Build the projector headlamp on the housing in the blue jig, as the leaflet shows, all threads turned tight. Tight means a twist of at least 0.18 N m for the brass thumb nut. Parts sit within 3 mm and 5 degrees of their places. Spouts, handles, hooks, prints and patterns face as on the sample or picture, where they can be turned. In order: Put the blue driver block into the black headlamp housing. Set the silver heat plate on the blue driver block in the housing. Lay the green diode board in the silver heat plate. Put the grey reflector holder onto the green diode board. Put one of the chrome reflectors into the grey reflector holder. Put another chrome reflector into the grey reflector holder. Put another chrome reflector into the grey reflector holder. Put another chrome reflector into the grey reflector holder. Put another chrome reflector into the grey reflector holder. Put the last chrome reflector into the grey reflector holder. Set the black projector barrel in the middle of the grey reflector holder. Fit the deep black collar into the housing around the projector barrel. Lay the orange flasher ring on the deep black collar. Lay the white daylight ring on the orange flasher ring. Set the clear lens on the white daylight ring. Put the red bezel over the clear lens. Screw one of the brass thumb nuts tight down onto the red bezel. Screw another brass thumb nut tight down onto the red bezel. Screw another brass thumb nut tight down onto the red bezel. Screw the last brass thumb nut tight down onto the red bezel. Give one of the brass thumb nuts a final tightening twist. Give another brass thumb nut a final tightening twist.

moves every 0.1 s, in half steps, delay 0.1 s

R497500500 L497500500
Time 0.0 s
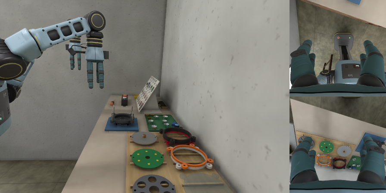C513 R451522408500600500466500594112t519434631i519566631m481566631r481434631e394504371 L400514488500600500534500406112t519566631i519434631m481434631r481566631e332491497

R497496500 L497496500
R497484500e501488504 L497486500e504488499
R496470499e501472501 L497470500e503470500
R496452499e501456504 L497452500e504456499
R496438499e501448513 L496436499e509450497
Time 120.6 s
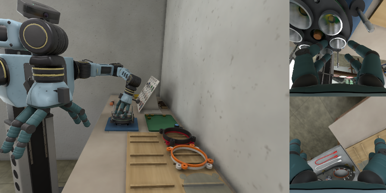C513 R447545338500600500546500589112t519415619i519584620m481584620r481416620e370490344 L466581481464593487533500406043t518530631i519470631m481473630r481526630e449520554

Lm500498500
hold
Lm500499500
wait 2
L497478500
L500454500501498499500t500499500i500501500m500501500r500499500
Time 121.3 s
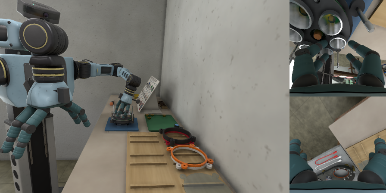C513 R447545338500600500546500589112t519415619i519584620m481584620r481416620e370490344 L466580481464593487533500406045t518531631i519470631m481470631r481530631e448520555

L514422500501488499500r500499500
L535406502500474500500r500499500
L575420503500446500500r500500501
L610448504500418500500r500501500
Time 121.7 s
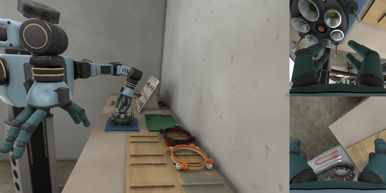C513 R446545338500600500546500589112t519415619i519584620m481584620r481416620e370490344 L469569481466593485541500409043t518530631i519470631m481470631r481529631e448519555

L636476505500398500500
L650492505500388500500
L654506507499386499500
L654518507500384497500
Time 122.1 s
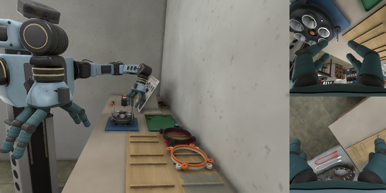C513 R447545338500600500546500589112t519415619i519584620m481584620r481416620e370490344 L491565482478593470582501442043t518530631i519470631m481470631r481530631e449518554

L653530505500384497500
L651540504500386497500r500499500
L648548504500386497500e540504458
L648552504500386497500e546506447
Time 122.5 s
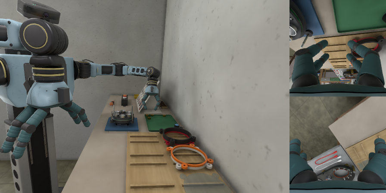C513 R447545338500600500546500589112t519415619i519584620m481584620r481416620e370490344 L519571482502593463600501508043t518530631i519470631m481470631r481530631e455519548

L648554504501386496500e552504436
L647554502501388496500
L643550501501392496500
L634546501501398496500
